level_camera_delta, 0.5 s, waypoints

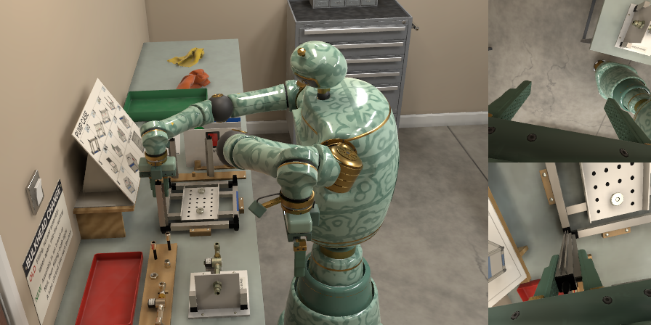R -294 1029 1509, -1 100 0, 100 1 3, 27. L 88 801 939, 0 100 0, -5 0 100, 110. Base. Camera 1187, -1 52 85, 100 3 0

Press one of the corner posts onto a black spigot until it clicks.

R499513500500500499474 L498500500500500500500 B500500500
